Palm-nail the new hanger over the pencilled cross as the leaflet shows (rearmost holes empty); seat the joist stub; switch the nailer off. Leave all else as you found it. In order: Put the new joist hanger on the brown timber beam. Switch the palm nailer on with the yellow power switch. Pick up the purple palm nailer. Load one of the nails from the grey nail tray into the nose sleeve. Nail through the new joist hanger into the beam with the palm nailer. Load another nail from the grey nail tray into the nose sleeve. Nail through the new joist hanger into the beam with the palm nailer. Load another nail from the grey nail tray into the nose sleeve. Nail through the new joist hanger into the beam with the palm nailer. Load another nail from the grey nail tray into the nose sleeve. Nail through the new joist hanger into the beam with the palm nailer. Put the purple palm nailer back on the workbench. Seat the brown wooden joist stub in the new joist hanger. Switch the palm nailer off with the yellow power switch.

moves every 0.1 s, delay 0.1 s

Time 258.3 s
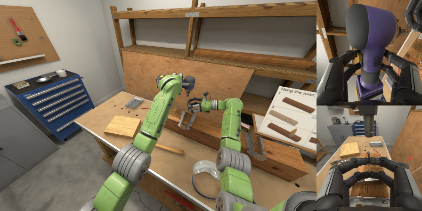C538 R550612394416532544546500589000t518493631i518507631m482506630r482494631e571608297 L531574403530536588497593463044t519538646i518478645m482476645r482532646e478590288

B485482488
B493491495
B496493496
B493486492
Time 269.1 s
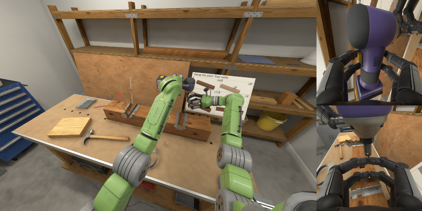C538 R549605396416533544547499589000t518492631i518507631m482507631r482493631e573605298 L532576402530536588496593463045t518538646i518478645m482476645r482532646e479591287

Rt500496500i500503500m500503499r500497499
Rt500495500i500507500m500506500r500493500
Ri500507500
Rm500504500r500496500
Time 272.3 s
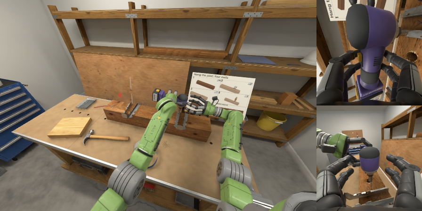C538 R550601387411491545545506589082t518451647i518548646m482549646r482451646e572616289 L524602399523541588485591462045t518538646i518478645m482476645r482532646e474605280

R493497500 L497501497500500501500
R495498499 L498497497
R496498499
R498498498
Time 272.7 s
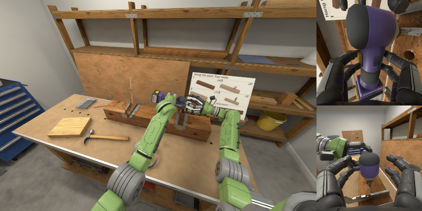C538 R547601388411491545545505589082t518451647i518548646m482549646r482451646e571616289 L523605399522541588483591462045t518538646i518478645m482476645r482532646e474606279

hold
hold
hold
hold
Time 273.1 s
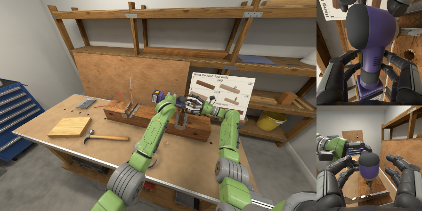C538 R547601388411491545545505589082t518451647i518548646m482549646r482451646e571616290 L523605399522541588483591462045t518538646i518478645m482476645r482532646e474606279

hold
L499496497
hold
hold
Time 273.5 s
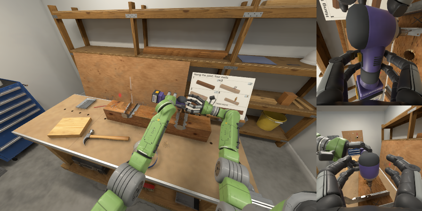C538 R547601388411491545545505589082t518451647i518548646m482549646r482451646e571616290 L523605399522541588483591462045t518538646i518478645m482476645r482532646e474606279

R497499498500498501500t500502500i500497500m500497500r500503500 L496497497500499500500
R496500500499497502500t500503500i500496500m500496500r500504500 L493498498
R494504501t500501500i500498500m500498500r500502500 L492502499499498500500
R493509500499498501500t500502500i500497500m500497500r500503500 L492505499t501469491i499531486m499535483r499455480
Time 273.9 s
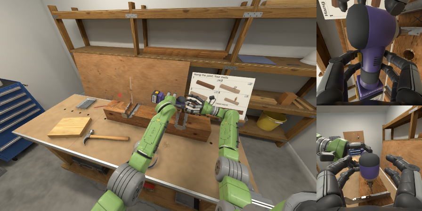C538 R547601389411490543543506590079t518452647i518547646m482548646r482452646e571615291 L522605399522541588483591462045t518538646i518478645m482476645r482532646e474606279

R495509499500499500500t500501500i500501500m500500501r500500501 L494507498500499501500
R497507498i500497500m500497500r500503500 L497505497
R498505497i500501500m500501500r500499500 L499502496
R499503497 L499500496
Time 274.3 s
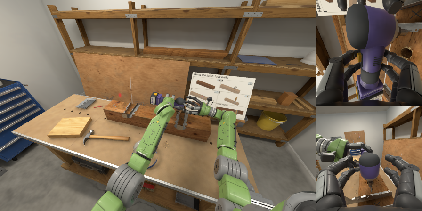C538 R545604390410489542541508591075t518454647i518545646m482545647r482454647e571616291 L520609399520542589483590461045t519538646i518478645m482476645r482532646e473608278

hold
hold
hold
R494497501
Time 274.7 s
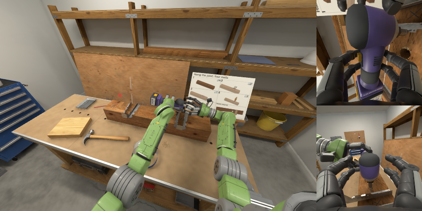C538 R545606390410489542541507591076t518454647i518546646m482546646r482454647e571616292 L520611399520542589483590461044t519538646i518478645m482476645r482532646e473609278

R489496504501500499500 L498495497
R483496505
R481496506t500503500i500497498m500497499r500503499
R483496504t500508493i500491491m500491492r500509492 L498496497
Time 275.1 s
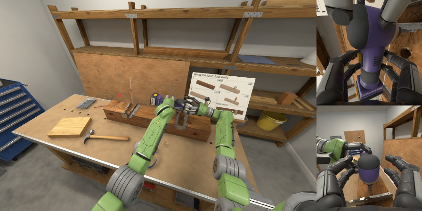C538 R541606392410490542541507591076t518454647i518546646m482546646r482454647e569616293 L520611399520542589483590461044t519538646i518478645m482476645r482532646e473608278

R487497503t500511488i500487485m500487485r500512486
R491498501t500511485i500488487m500489486r500511486
Rt500509491i500490493m500502502r500498503
R499498497t500506496i500491498m500503506
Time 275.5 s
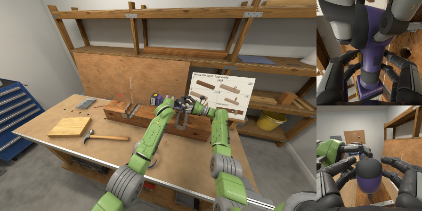C538 R536605394410490542541506591050t518466635i518532633m482536634r482462635e567616294 L520611399520542589483590461045t519538646i518478645m482476645r482532646e473609278

R499498497t500503499i500495500
Rt500503499i500497500r500500502
Rt500505500
Rt500497502i500494497m500491498r500509498
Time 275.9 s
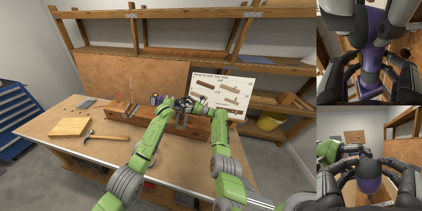C538 R536605394410490542541507591036t518472631i518524631m482540640r482459642e567616294 L520611399520542589483590461044t519538646i518478645m482476645r482532646e473609278

Rt500504500i500484493m500477494r500525494
Rt500511496i500477487m500466487r500537487
Rt500514494i500480488m500465486r500538485
Rt500507497i500486491m500470488r500536487
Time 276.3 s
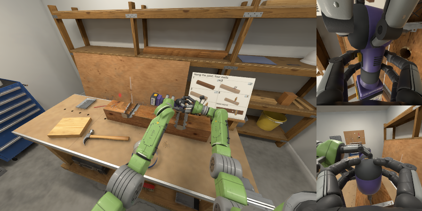C538 R536605394410490542541507591025t518475631i518516628m482535639r482462641e567615294 L520611399520542589483590461044t519538646i518478645m482476645r482532646e473609278

Rt500501500i500494497m500473491r500532490
Rt500498501i500502503m500477493r500528492
Rr500527492
Rt500497502i500504504m500480494r500524494
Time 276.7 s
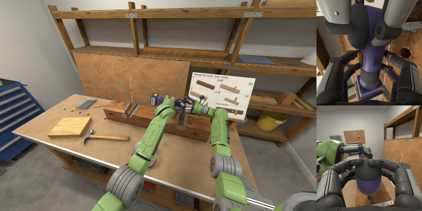C538 R536605394410490542541506591007t518482629i518505621m482534639r482462641e567615294 L520611399520542589482590461045t519538646i518478645m482476645r482532646e473609278

Rt500498501
Rm500480494r500523494
R500499497m500479494r500524494 L499495497
R501500497t500502499i500501502m500476492r500528492 L500496496
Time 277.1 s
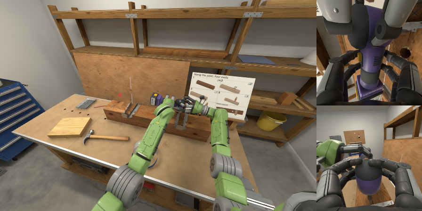C538 R536605394410490542541506591011t518479631i518506622m482535639r482462641e567615294 L520611399520542589483590461045t519538646i518478645m482476645r482532646e473609278

Rt500504498i500499501m500472490r500531490
R500499497t500505498i500497500m500470489r500533489 L500495497
Rt500503499
Ri500498500
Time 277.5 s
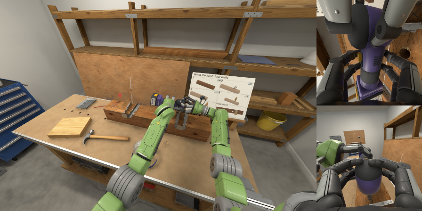C538 R536605394410490542541507591008t518482629i518505622m482535639r482462641e567615294 L521611399519542589482590461045t519538646i518478645m482476645r482532646e473609278

Rt500501500m500471489
Rm500472490
Ri500499501r500531490
R499499496t500499500m500473490
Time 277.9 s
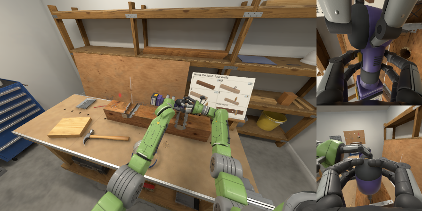C538 R536605394410490542541506591007t518482630i518505622m482535639r482462641e567615294 L521611399520542589482590461045t519538646i518478645m482476645r482532646e473609278

Ri500500501m500473491 L499495496
Rm500474491r500530491
R499501497 L498496497
R499512498 L498503497
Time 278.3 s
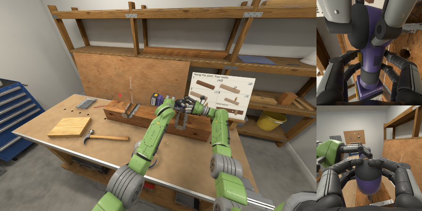C538 R536605394410490542541507591008t518481629i518505622m482535639r482462641e567616294 L521611399520542589482590461045t519538646i518478645m482476645r482532646e473609278

R499523499 L499510497
R500523499 L499506497i500533484r500456481
R500523500t500501500r500531490
R498524501m500474491
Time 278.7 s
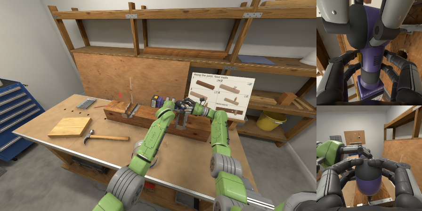C538 R537608395410489542541505591008t518481629i518505622m482534639r482462641e568616296 L521614400520541589483591462045t519538646i518478645m482476645r482532646e473610279

R496524501 L495500500
R494523500r500530491 L493499499
R493522499 L492498497
R494522498 L494498497
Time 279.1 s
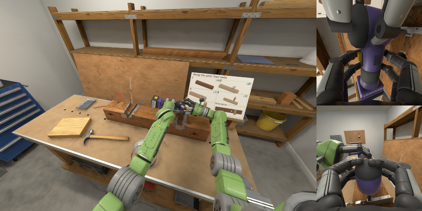C538 R537610396409489541541505591008t518482629i518505622m482534639r482462641e567616298 L521616400519541589484591462045t519538646i518478645m482476645r482532646e472611279

R497523499 L496498498
hold
R497521499
R496520499498501500500
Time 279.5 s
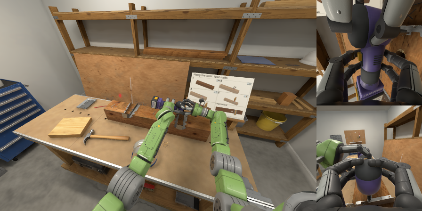C538 R537611397409489541541505591008t518482629i518505622m482534639r482462641e568616298 L521617401519541589484591462045t519538646i518478645m482476645r482532646e473611280

hold
Rt500499500
hold
hold
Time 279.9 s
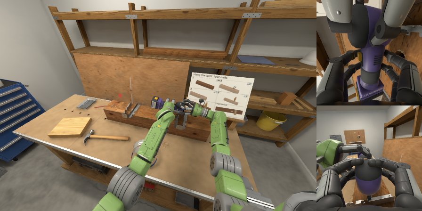C538 R537611396410490541541505591008t518481629i518505622m482534639r482462641e567616298 L521617400519542589483591461045t519538646i518478645m482476645r482532646e473611279

R494518498499501498500t500501500 L494495497500500497500
R493519498499501496500 L493497497500500495500
R492520497499500495500 L492499497500501495500
R492521498499500496500 L492500497500501495500
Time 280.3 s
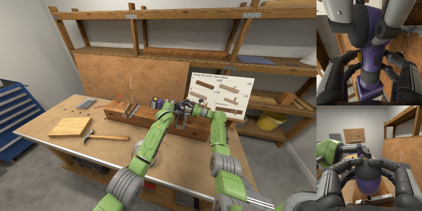C538 R536612396409492542541504591008t518481629i518505622m482534639r482461641e567616297 L520618400520541589486591461045t519538646i518478645m482476645r482532646e472612279

R492522498499501496500 L493501498500501495500
R493524498499501495500 L493501498500500495500
R493524498499501495500 L493502497499500495500
R493525499498501496500 L493503498499501495500
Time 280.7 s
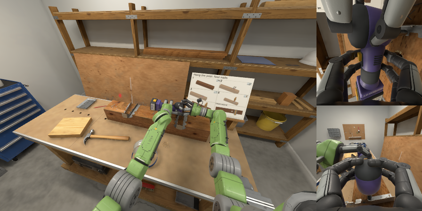C538 R534612396409498542542500591008t518481629i518505622m482534639r482461641e567616297 L519619400523538590492592463045t519538646i518478645m482476645r482532646e470614278

R495526499 L495503498
R497527499498500499500 L496502498
R498528499 L497502498
R498528499 L497502498
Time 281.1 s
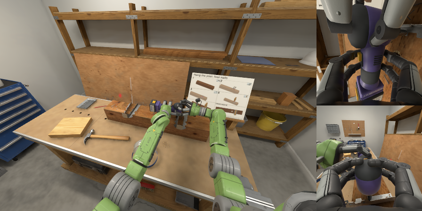C538 R533613396409501541541498591008t518481629i518505622m482534639r482461641e567616297 L519621400525537590496593463045t519538646i518478645m482476645r482532646e470616277

R498529499 L497503498
R498529499 L497503499
R498530499 L498503499
R498530499 L498504498
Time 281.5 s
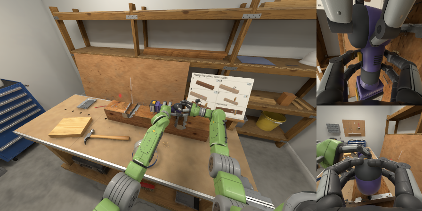C538 R533614396409501541541497591008t518481629i518505622m482534639r482461641e567616298 L518622401525536590496593463045t519538646i518478645m482476645r482532646e470616277

R498531499 L498504498
R498532500 L498505499
R498532500 L498505499
R498532500 L498505499
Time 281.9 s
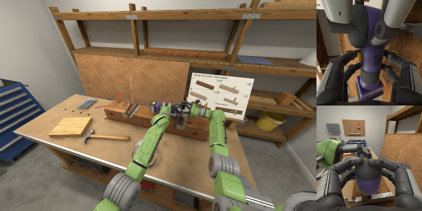C538 R533615396409501541541497591008t518481629i518505622m482534639r482461641e567617298 L518623401525536590496593464045t519538646i518478645m482476645r482532646e470617277

R498532500
L498504499
hold
hold
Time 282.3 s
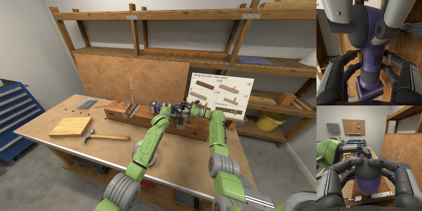C538 R533616396409501541541497591008t518481629i518505622m482534639r482461641e567617298 L518624401525536590496593464045t519538646i518478645m482476645r482532646e470617277

hold
hold
hold
hold
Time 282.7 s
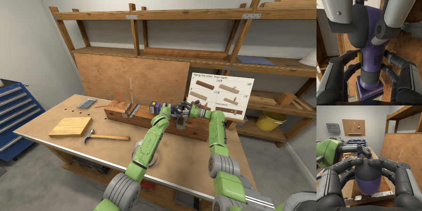C538 R533617396409501541541498591008t518481629i518505622m482534639r482461641e567617298 L518624400524537590496593463045t519538646i518478645m482476645r482532646e470617277

hold
hold
R499515498t500500499i500501502 L499495500
R499504498t500495507i500508510m500482497r500523497 L500490501
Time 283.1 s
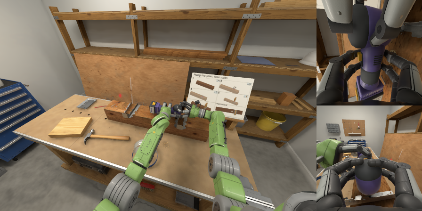C538 R533617396409501541541498591008t518481629i518505622m482534639r482461641e567617297 L518625400524537590496593463045t519538646i518478645m482476645r482532646e470617277

R500490498t500483514i500523519m500498504r500506503 L499481500
R500475496t500474516i500539524m500511507r500493505 L499469498
R500464494i500537517m500512505r500491504 L500458495
R502460495501501501500i500532507m500512503r500491502 L502457495
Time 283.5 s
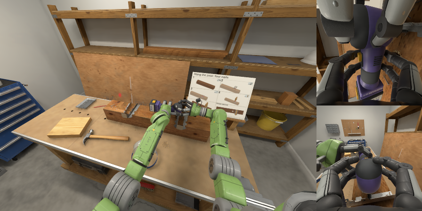C538 R533612394409502542542500591043t519465643i518524640m482538644r482460645e566616293 L518619399525538589495592462045t519538646i518478645m482476645r482532646e469614275

R506457497500501501500t500496501i500514502m500505501r500496501 L506458497500501500500
R510457500499501501500t500499499i500503501m500501500r500499500 L510456500499502500500
R512457501499502501500t500499499i500496500m500499500 L512454501
R512458501 L512456501498502501500
